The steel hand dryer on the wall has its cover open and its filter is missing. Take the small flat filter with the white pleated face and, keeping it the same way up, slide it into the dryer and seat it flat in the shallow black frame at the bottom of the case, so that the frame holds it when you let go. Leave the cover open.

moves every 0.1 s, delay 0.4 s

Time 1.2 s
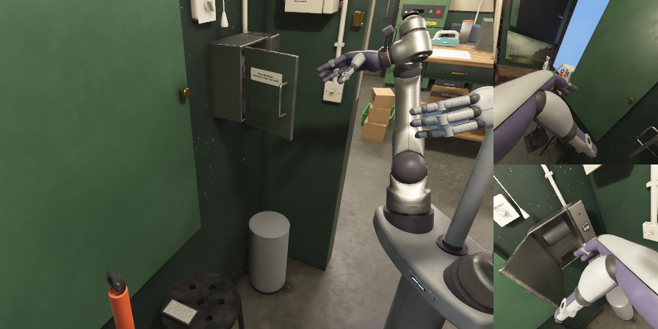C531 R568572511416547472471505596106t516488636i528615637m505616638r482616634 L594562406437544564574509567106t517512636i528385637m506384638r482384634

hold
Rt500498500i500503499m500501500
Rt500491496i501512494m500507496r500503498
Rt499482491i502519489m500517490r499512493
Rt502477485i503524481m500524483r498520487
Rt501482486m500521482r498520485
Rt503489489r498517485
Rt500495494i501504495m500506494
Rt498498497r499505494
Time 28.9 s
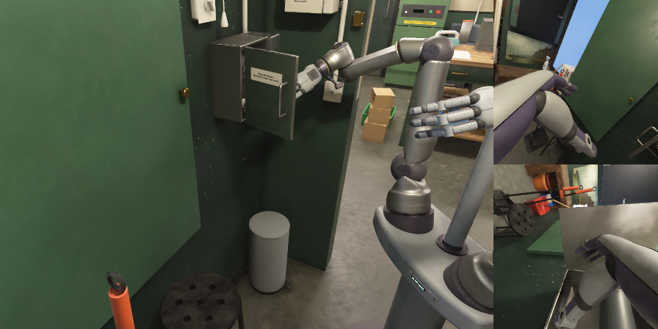C531 R536602539430565530457494410106t516482632i529621634m506622634r482622631 L594562406437544564574509567106t517512636i528385637m506384638r482384634

hold
hold
hold
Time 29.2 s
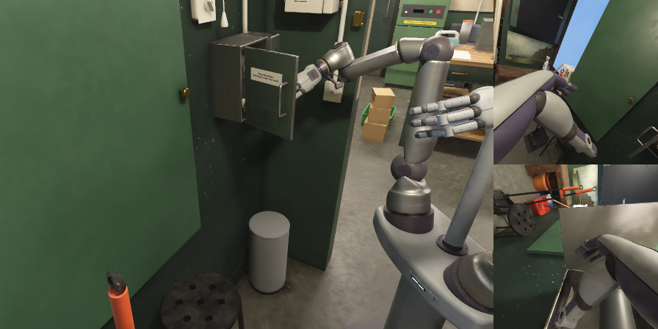C531 R536602539430565530457494410106t516482632i529621634m506622634r482622631 L594562406437544564574509567106t517512636i528385637m505384638r482384634

done
